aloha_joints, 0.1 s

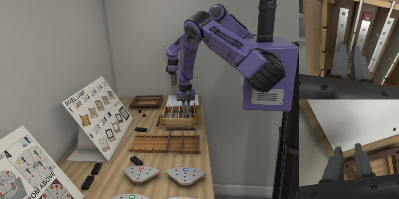R joints 143 19 0 94 -5 -58 18, 531 -341 130, 0 0 -100, 0 100 0, 23. L joints 130 -14 43 99 -26 -48 1, 398 -56 51, 0 0 -100, 99 17 0, 12. Torso joints 778. Base. Camera 169 1060 531, 34 -88 -33, -94 -33 -8
[2.274, -0.236, 0.744, 1.727, -0.447, -0.835, 0.022, 0.13, 2.501, 0.335, 0.007, 1.643, -0.090, -1.006, 0.305, 0.25, 0.778, 0.000, 0.000, 0.000]

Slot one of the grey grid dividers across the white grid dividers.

[2.350, -0.168, 0.781, 1.773, -0.404, -0.901, 0.016, 0.13, 2.503, 0.334, 0.007, 1.645, -0.090, -1.005, 0.306, 0.25, 0.778, 0.000, 0.000, 0.000]
